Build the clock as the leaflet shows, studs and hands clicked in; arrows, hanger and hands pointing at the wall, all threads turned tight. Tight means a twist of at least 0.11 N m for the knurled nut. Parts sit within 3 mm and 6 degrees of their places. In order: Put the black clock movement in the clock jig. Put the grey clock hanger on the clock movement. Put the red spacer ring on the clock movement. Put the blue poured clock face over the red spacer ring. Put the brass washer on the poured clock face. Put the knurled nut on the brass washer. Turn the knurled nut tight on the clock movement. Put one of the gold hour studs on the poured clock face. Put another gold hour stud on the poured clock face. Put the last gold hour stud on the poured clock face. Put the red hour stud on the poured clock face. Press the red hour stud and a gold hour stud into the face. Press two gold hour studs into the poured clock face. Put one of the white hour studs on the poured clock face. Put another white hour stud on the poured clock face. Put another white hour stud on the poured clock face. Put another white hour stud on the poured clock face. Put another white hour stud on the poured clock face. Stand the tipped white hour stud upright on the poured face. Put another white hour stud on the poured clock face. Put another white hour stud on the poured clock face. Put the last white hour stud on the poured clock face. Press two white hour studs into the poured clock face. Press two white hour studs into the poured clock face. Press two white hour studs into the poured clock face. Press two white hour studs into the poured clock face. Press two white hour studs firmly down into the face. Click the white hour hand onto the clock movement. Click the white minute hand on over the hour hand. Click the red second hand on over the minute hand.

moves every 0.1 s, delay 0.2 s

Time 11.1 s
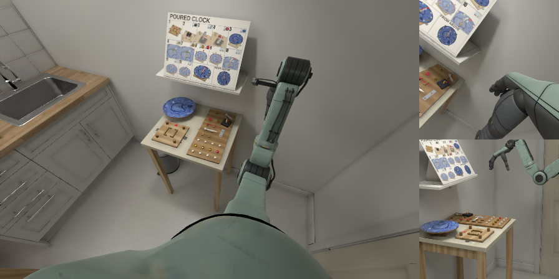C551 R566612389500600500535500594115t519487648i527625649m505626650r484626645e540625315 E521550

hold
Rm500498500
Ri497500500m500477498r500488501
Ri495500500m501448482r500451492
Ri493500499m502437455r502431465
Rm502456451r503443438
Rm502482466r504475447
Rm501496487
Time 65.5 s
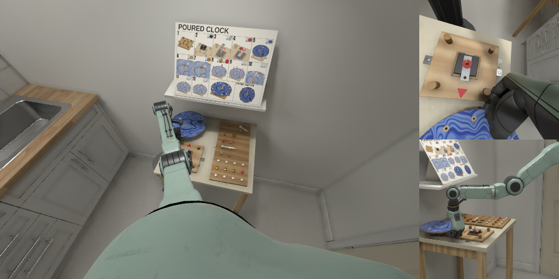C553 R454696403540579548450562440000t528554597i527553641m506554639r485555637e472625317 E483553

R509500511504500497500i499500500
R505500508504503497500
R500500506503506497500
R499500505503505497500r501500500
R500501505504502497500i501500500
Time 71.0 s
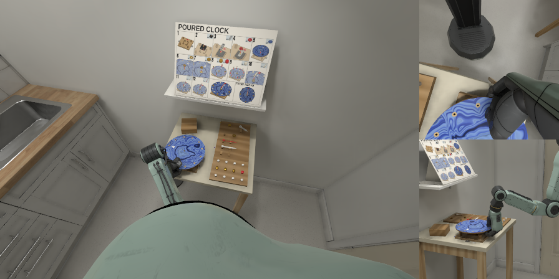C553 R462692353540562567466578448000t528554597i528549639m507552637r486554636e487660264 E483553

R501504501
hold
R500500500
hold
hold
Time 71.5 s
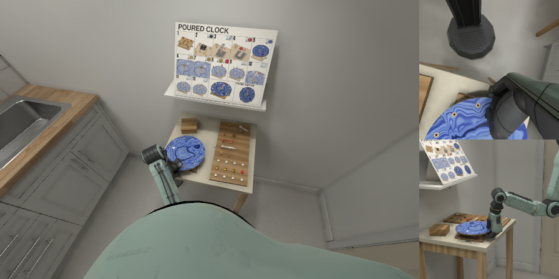C553 R462694354540562567466578448000t528554597i528549639m507552637r486554636e487660263 E483553

R500500500499500501500
R500500501497500502500
R501500502496500502500
R501501502496500501500
R501501501496500501500
R500500502497500502500
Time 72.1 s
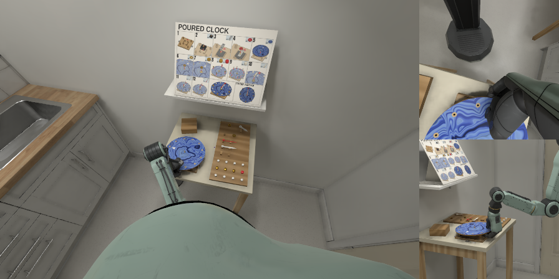C553 R463695354538567564464574444000t528554596i528549639m507552637r486554636e487660266 E483553

R500500502497500502500i502504503m500503502r499502501
R500501501496500501500i504508505m501506504
R498503497i504509505m500507505
R495505493499500501500i500502501m500508506
R493507489i498497498m500509506
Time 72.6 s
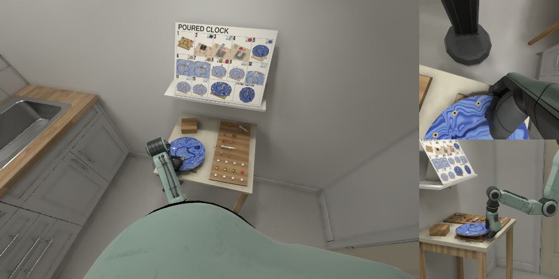C553 R462695354537571560462570439000t528554597i531554643m507552638r485555637e486659269 E483553

R492507487i497496498
R491506486500500499500m499506503
R489504485500499499500i499499499m499505503r500499500
R485497484503496498500m499505502
R483492483506492497500i499500500m499506503
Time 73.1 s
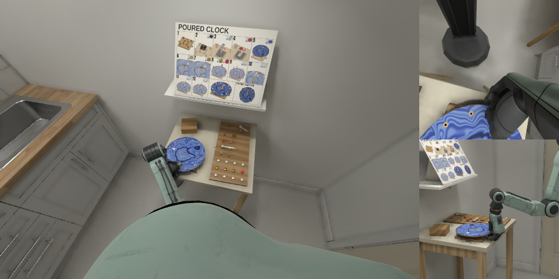C553 R458697348536572559462570439000t528554597i529553642m506558642r485556637e486660265 E483553

R494492485505487497500m499504502
R507495489503483498500
R515498494502484499500
R516500499500488500500i499500500
R511500504500493500500
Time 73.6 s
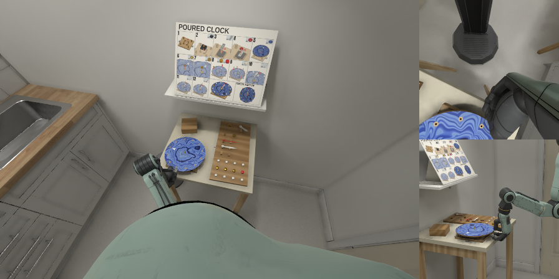C553 R456694341523565572480576438000t528554597i527553641m505564645r485555637e491662254 E483553

R505500507
R498500506500503499500
R492500504500507500500
R489500504500509500500i500499499
R489500504500510500500
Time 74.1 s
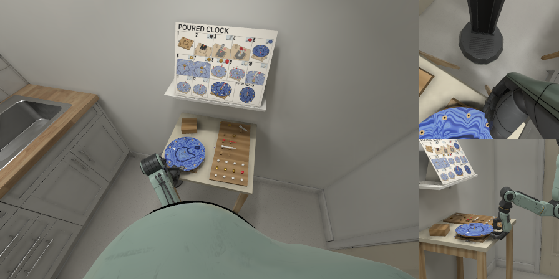C553 R458694343520566573482576437000t528554597i526553641m505564645r485555637e492662254 E483553

R489500505500510500500
R489500505500509500500
R490500505500509500500
R491500505500510500500i501500500
R491500506500510501500
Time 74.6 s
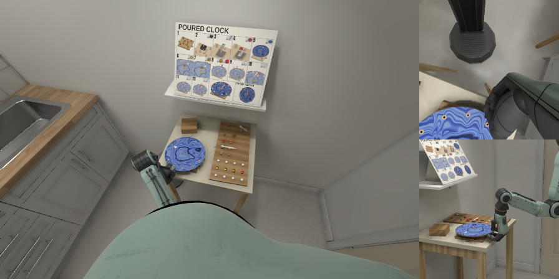C553 R453694345533565568471576441000t528554597i527552641m505564645r485555637e486661260 E483553

R490500507500509501500
R490500507500509500500i499501501
R491500507500509500500i499500501
R491500507500509501500
R492500507500510501500
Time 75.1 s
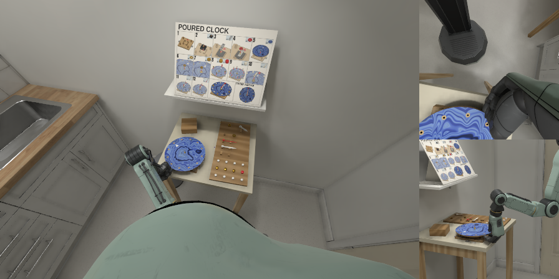C553 R448694348546565561461576448000t528554597i527553641m505564645r485555637e481659267 E483553

R492500508500510500500i500499499
R492500509500509500500
R492500509500509500500i500500498
R493499509500509501500
R494500509500509501500
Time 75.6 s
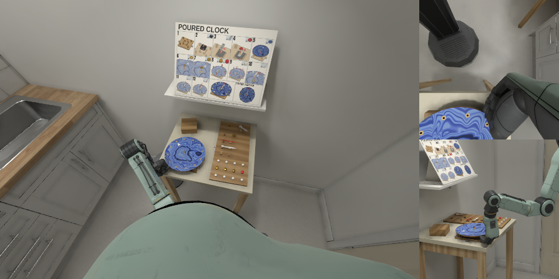C553 R444694352556565551452576456000t528554597i527552641m505564645r485555637e475655274 E483553

R494500509500509500500i500500501
R493500509500510500500i500499501
R494500509500510500500i500497500
R495500510500509501500i500497500
R495500510500509501500i500498500
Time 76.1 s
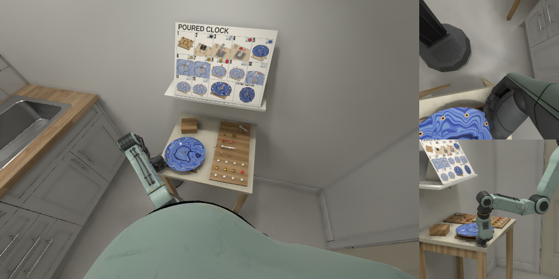C553 R440694356565565540444576466000t528554597i527552640m505564645r485555637e469651281 E483553

R495500511500509500500i500500501
R496500511500509500500i500502501
Ri500504500
R500500502i500505501
R501500500500500501500i501505501
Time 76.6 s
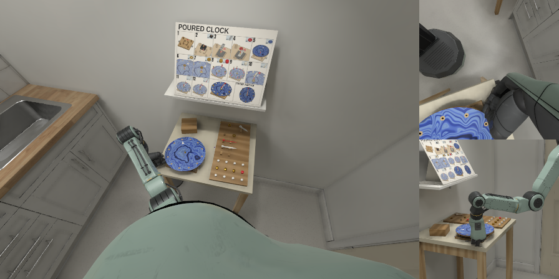C553 R438694361571565528440576476000t528554597i527552641m505564645r485555637e465645289 E483553

Ri501500500
R500500500500501500500i500497499
R498500505500504500500
R497500509500507500500
R497499511500509500500i499498499
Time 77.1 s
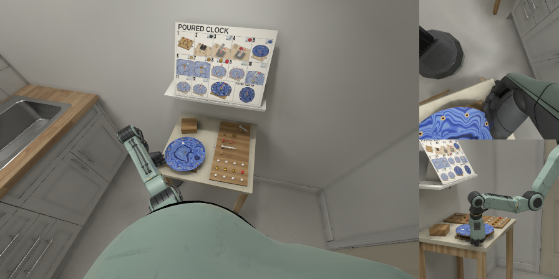C553 R438694361571566527439575477000t528554597i527554641m505564645r485555637e465645289 E483553

R497500511500510500500i499497499
R497500512500510500500i499496499
R498499511500509500500i500497499
R499499511501509501500
R499500512501510501500i501500499
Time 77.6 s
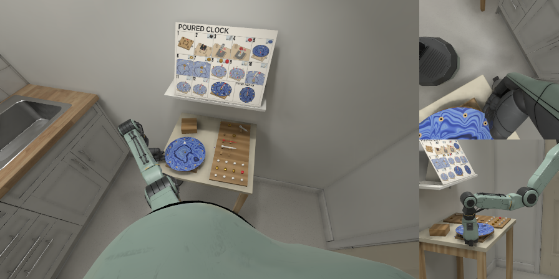C553 R436694367575565513436576488000t528554597i526551641m505564645r485555637e461639297 E483553

R500500512500510500500i501501500
R499499511500508500500i501503500
R494498506500505501500i501503501
R489497502i500503501
R491497500i500500501
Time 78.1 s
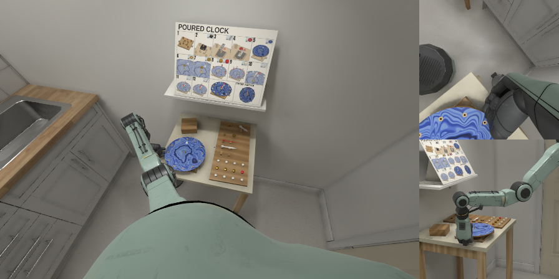C553 R434694372576565500435576500000t528554597i527553641m505564645r485555637e458630305 E483553

Ri499498500
hold
hold
R501502497500497500500
R502504493500494500500
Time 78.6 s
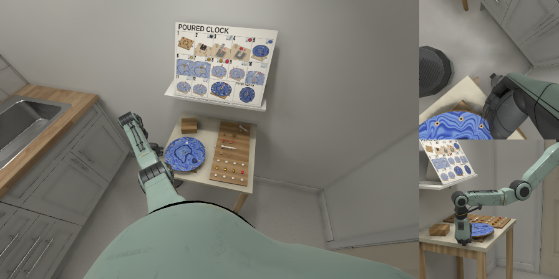C553 R432693372575566500434575500000t528554597i526553641m505564645r485555637e457629306 E483553

R504503491500493500500
R506500492500493500500
R507500495500495500500
R508500499500499499500
R505500504500503499500
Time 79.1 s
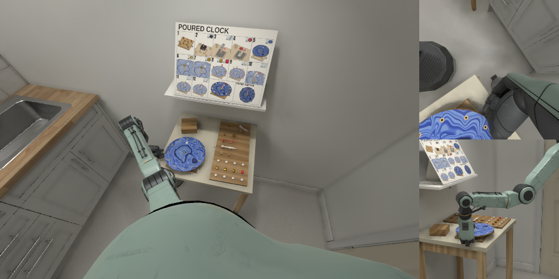C553 R434694369575566509434575493000t528554597i526552641m505564645r485555637e459634301 E483553

R501500507500506500500
R500500509500507500500
R500500509500507500500i501500499
R495498505
R490496502
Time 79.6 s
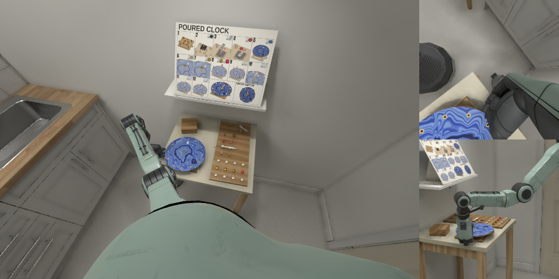C553 R435694372576565503435576498000t528554597i526552641m505564645r485555637e459632303 E483553

R491497500
Ri499500501
R500500499500501500500
hold
R500500500
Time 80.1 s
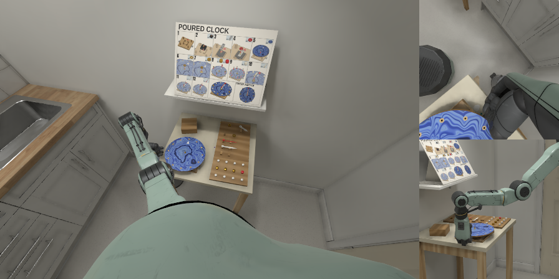C553 R432693372576565501435576500000t528554597i527553641m505564645r485555637e457629306 E483553

R500499501
R500493502500500501500
R502486505502501502500
R508480514507505506500
R513478523511510511500
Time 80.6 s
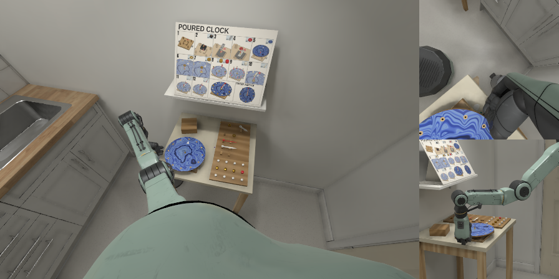C553 R432691373575566501434575500000t528554597i526553641m505564645r485555637e457629306 E483553

R515477526512511512500
R516479522511509510500
R512484516509507507500
R507490509506504504500
R503495504503502502500
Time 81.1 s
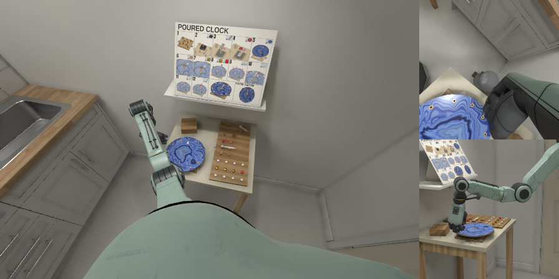C553 R438680384561579503423559525000t528554597i526553641m505564645r485555637e465634306 E483553

R500499501
hold
hold
hold
Rt499500509i500510505m501497497r500500499
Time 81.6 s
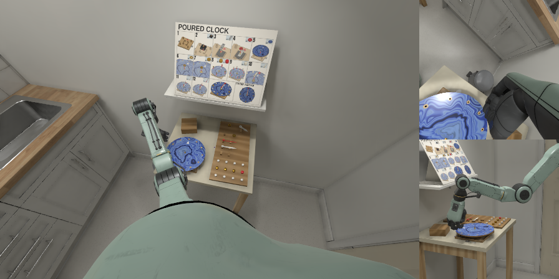C553 R439678386559580505422556530000t528554597i526553641m505564645r485555637e468635305 E483553

Rt497491532i499531511m502489483r501493490
Rt494463548i496553510m502485463r502487470
Rt494442539i495552503m502491459r501492455
Rt495446516i494539495m501501471r499502459
Rm500503483r500504478
Rt499487498
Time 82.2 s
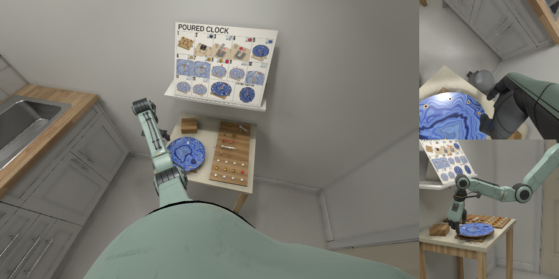C553 R439678386559580505422556529038t522520647i523606653m508549608r486542604e468635305 E483553

Ri500503500m500500495r501502497
hold
hold
Rt500499500
R504500500500501501500t500506501i500491502
